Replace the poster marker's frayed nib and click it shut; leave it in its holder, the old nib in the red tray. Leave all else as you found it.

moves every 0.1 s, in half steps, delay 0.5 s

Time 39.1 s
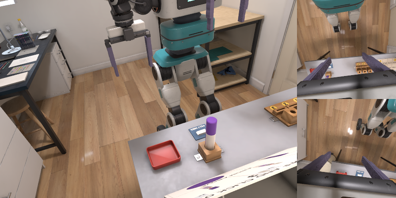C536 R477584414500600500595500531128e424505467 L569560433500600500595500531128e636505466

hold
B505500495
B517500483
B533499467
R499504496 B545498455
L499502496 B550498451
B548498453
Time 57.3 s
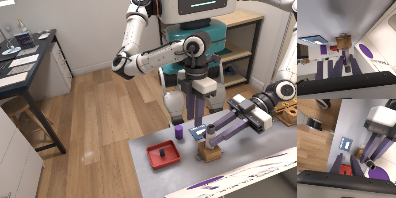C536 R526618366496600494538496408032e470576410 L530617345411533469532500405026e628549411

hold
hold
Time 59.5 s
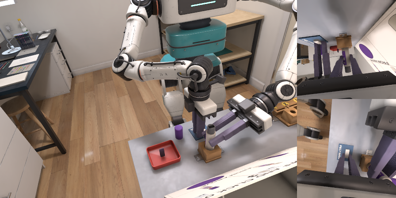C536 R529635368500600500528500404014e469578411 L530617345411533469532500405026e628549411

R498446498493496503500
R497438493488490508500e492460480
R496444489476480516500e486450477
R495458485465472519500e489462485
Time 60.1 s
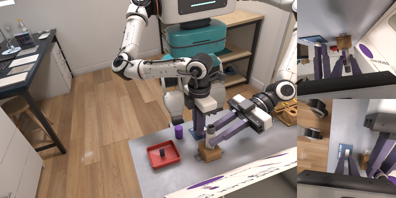C536 R529631368500600499528499404014e469577411 L530617345411533469532500405026e628549411

R498468481456464526500
R500466482454464525500
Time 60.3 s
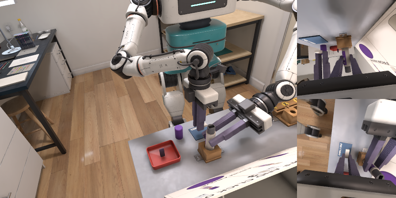C536 R529624367498600494531495405014e468573409 L530617345411533469532500405026e628549411

R501464484456464526500
R501464484456466526500
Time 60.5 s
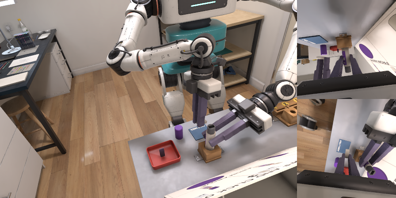C536 R529619366491598480542486410014e467569407 L530617345411533469532500405026e628549411

R504464482456466526500e482482498
R505462485456464526500
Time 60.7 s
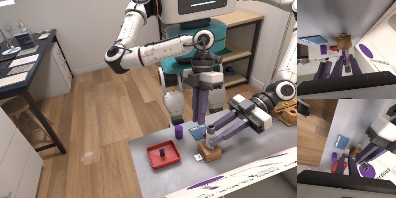C536 R528616364487592463556476420014e466567407 L530617345411533469532500405026e628549411

R505460487456464524500
R504462489456464524500
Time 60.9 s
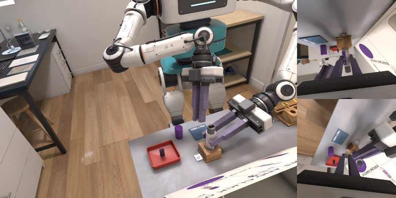C536 R528612361485582445569469434014e465566406 L530617345411533469532500405026e628549411

R506462489454464523500
R510460490454464525500
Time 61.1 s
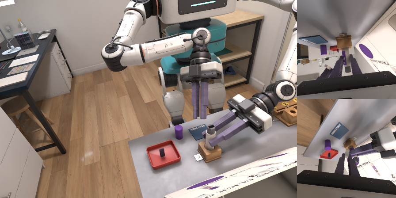C536 R528608360485570430580467450014e463564406 L530617345411533469532500405026e628549411

R512460490456464524500
R511466488459468522500
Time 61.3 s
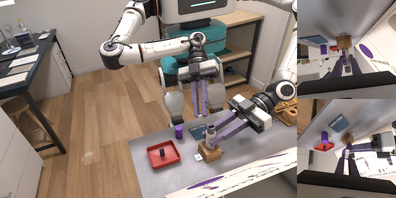C536 R529604358490556417589468468014e461562406 L530617345411533469532500405026e628549411

R509478475466474517500
R510492461477482512500
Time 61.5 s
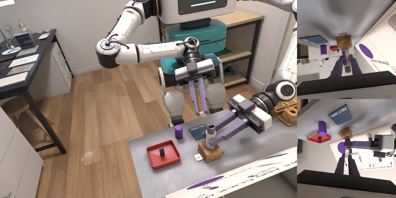C536 R529599357498540409595473486014e458560408 L530617345411533469532500405026e628549411

R509508457489490506500e503494496
R506520462e512500492
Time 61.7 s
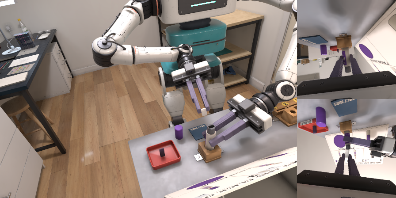C536 R530595356508524403598481504014e454559409 L530617345411533469532500405026e628549411

R503520478e511504494
R501518494
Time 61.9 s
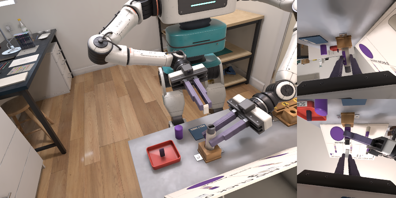C536 R532591355519509402598492518014e450557411 L530617345411533469532500405026e628549411

hold
hold
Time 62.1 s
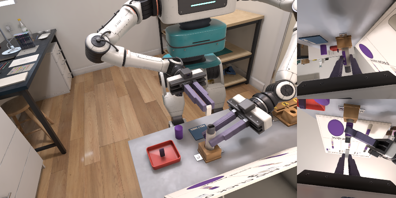C536 R533590350526501403597499526014e448556412 L530617345411533469532500405026e628549411

hold
R498502500
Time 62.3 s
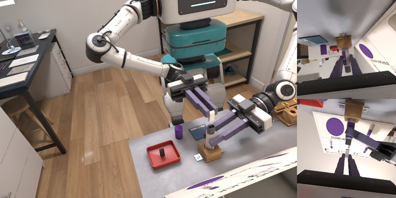C536 R533592346528500404596500528014e450556411 L530617345411533469532500405026e628549411

R498504502
R498508502
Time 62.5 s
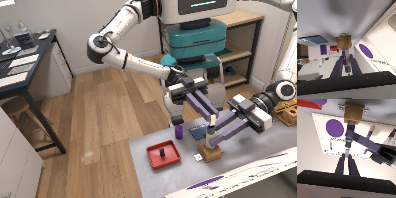C536 R534594345528500404596500528014e450557411 L530617345411533469532500405026e628549411

R500512500
R500518500
R500522500
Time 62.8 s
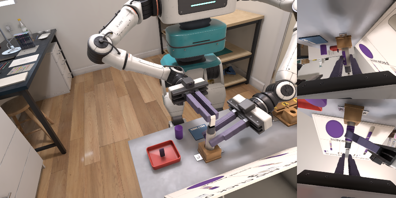C536 R534595345528500404596500528014e450557411 L530617345411533469532500405026e628549411

R500524500
R500522500
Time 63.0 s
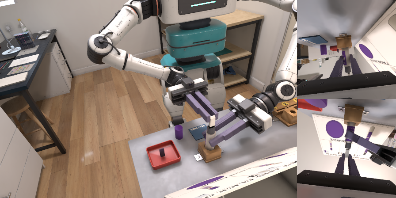C536 R533595345528500404596500528014e450557411 L530617345411533469532500405026e628549411

R500518500
R500520500
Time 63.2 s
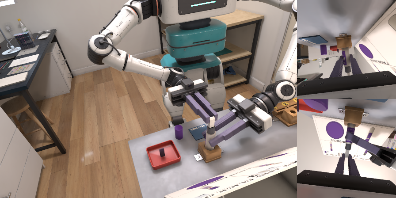C536 R533596345527500404596500527014e450558411 L530617345411533469532500405026e628549411

R500518500
R500510498e501492496
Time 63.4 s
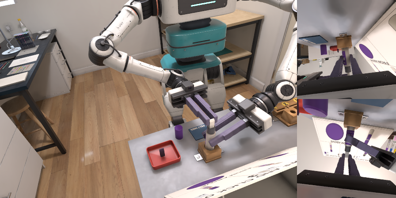C536 R533599345528500404596500528014e451559411 L530617345411533469532500405026e628549411

R500502498e499488496
R500496500
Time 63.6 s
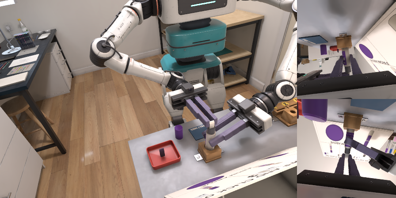C536 R533600345527499404596500527014e452561411 L530617345411533469532500405026e628549411

R500494500
hold
